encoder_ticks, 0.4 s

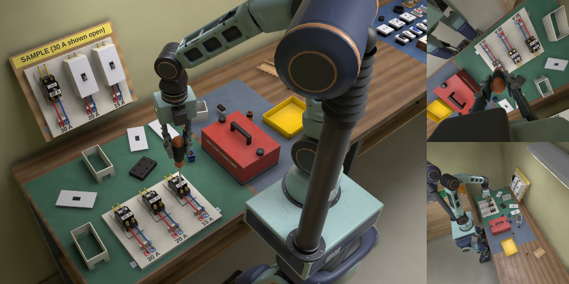R joints -14 5 21 124 -2 52 -124, 328 202 1024, 0 0 -100, 33 94 0, 32. Torso joints 366. Base. Camera -399 664 1920, 55 -44 -71, -62 -79 1
1887,2110,2286,3453,2020,2634,635,32,366,0,0,2048

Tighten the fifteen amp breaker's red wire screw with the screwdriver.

1883,2117,2282,3462,2017,2619,683,0,366,0,0,2048
